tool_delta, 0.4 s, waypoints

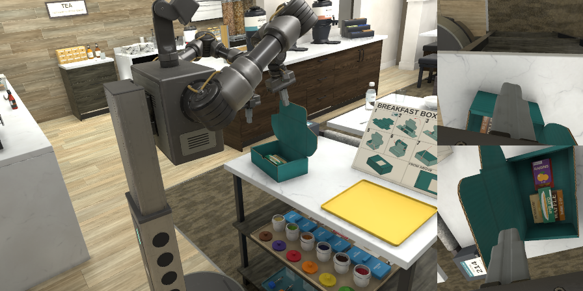R 237 409 1292, 22 97 9, -89 24 -38, 0. L 96 547 1501, 0 100 0, 91 0 41, 0. Base. Camera 719, -4 41 91, 99 10 0

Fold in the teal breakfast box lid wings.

R497452512501500500500 L500500500500500500502 B500500500
